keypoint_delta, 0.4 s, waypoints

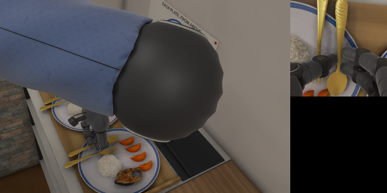R -73 733 579, 0 100 0, -53 0 85, 3, tips 0 -12 175, 15 13 177, -15 13 177. Base. Camera 771, 8 66 75, 99 -12 0

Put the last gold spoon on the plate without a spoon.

R500499500503499495497499505t500497500i500503500m500503500 B500500500
